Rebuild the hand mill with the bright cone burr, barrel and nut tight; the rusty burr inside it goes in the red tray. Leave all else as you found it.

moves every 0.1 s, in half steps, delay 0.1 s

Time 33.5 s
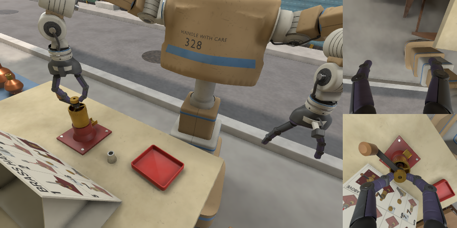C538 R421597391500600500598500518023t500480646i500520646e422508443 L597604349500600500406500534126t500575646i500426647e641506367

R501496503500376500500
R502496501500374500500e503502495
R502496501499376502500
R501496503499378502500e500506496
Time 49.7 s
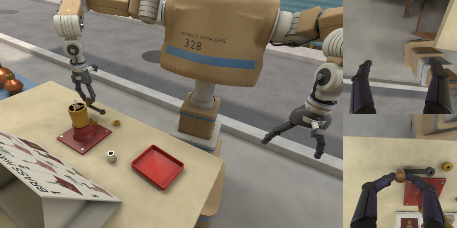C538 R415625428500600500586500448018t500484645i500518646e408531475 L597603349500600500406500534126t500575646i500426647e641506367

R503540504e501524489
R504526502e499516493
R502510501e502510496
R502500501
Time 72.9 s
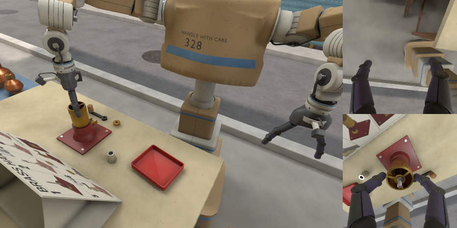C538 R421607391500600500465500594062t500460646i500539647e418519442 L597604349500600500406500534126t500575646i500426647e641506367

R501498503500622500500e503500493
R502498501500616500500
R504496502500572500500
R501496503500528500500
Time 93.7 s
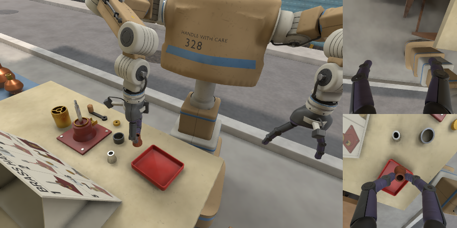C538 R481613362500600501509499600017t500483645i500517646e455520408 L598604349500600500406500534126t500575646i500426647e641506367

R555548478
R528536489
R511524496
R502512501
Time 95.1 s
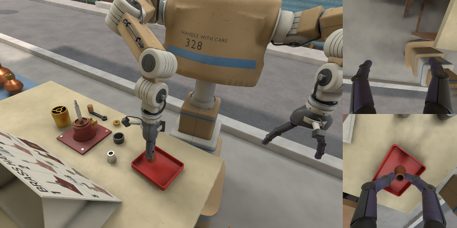C538 R491624357500600500509500600017t500483645i500517646e469531403 L598604349500600500406500534126t500575646i500426647e641506367

R500510504
R500524504t500508497i500489497
R498532504
R498532504
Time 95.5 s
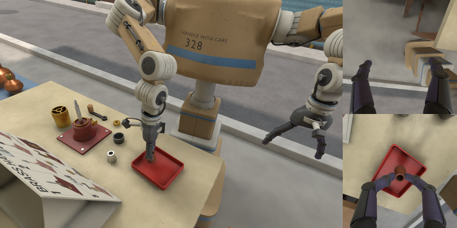C538 R491626357500600500509500600017t500483645i500517646e469532403 L598604349500600500406500534126t500575646i500426647e641506367

R498522504
R498512504
hold
R500498504
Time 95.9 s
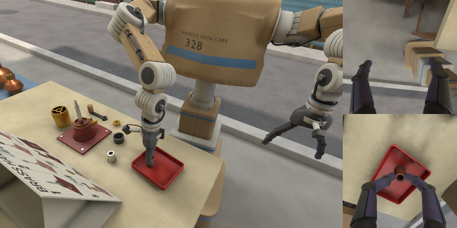C538 R490632357500600500509500600017t500483645i500517646e470536402 L598604349500600500406500534126t500575646i500426647e641506367

R500498504
hold
Rt500506498i500492497
Rt500502499i500497499
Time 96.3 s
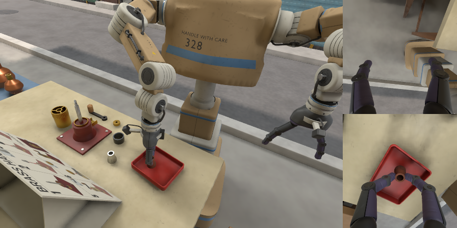C538 R491632357500600500509500600019t500482645i500518646e470536402 L598604349500600500406500534126t500575646i500426647e641506367

Rt500499500i500501500
Rt500497500i500503500
R498496504t500495500i500505500
R498490504t500487500i500512500
R498482504t500490500i500510500
R500472504
R496464505
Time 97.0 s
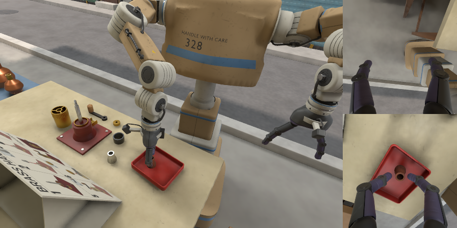C538 R491631357500600500509500600039t500471646i500527647e470535403 L598604349500600500406500534126t500575646i500426647e641506367

R479458506
R458456509
R425470512
R399486515
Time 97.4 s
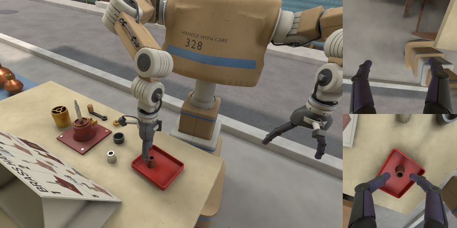C538 R487623358500600499509501600043t500470646i500530647e465530404 L598604349500600500406500534126t500575646i500426647e641506367

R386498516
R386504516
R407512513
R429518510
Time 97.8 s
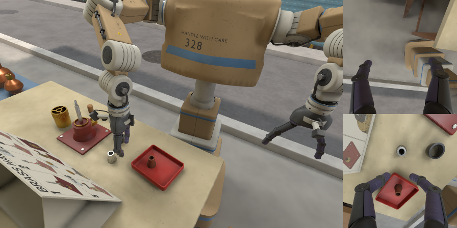C538 R465622360500600500509500600043t500470646i500530647e451528409 L598604349500600500406500534126t500575646i500426647e641506367

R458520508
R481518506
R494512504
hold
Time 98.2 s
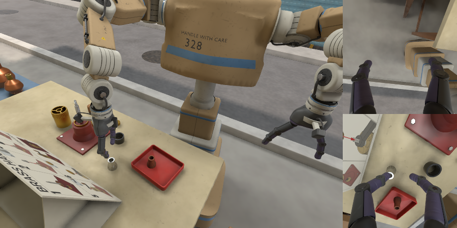C538 R454626362500600500508500600043t500470646i500530647e446530411 L598604349500600500406500534126t500575646i500426647e642506367

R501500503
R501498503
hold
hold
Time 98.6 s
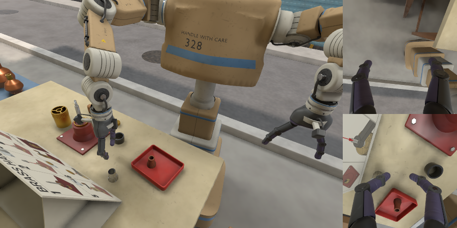C538 R454627362500600500509500600043t500470646i500530647e447531411 L598604349500600500406500534126t500575646i500426647e641506367

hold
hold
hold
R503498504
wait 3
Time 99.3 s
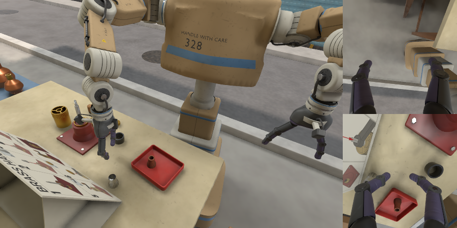C538 R455627361500600500509500600043t500470646i500530647e447531410 L598604349500600500406500534126t500575646i500426647e641506367

R498488504
R500480504
R508482511
R514494513
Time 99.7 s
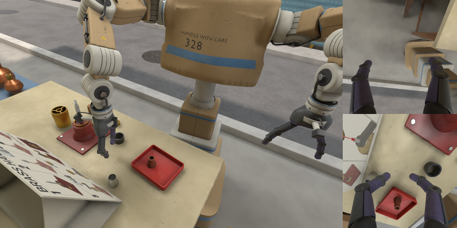C538 R455625362500600500509500600043t500470646i500530647e446530411 L598604349500600500406500534126t500575646i500426647e641506367

R510506512
R505514507
R500510504
hold
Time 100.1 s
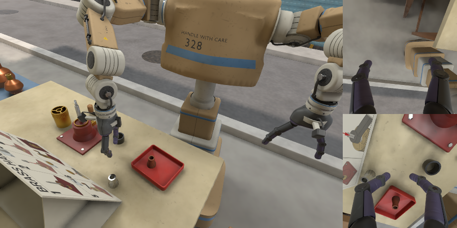C538 R457627363500600500509500600043t500470646i500530647e446530411 L598604349500600500406500534126t500575646i500426647e641506367

hold
hold
R503508508t500504500i500495500
R505520513
R505524513i500495500
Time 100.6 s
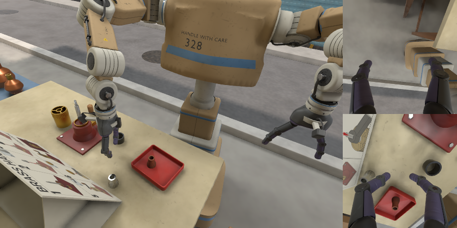C538 R457628363500600500509500600042t500471646i500529647e446531411 L598604349500600500406500534126t500575646i500426647e641506367

R502518510t500504500i500495500
R501512507i500495500
R500506504t500504500i500495500
R499500502500500500500t500504500i500495500
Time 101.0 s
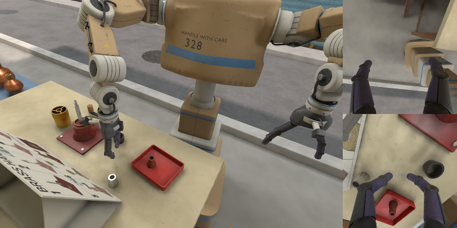C538 R458632365500600500509500600030t500476645i500523646e445534411 L598604349500600500406500534126t500575646i500426647e641506367

Ri500495500
R500498504t500504500i500495500
Rt500504501i500495500
Ri500495500
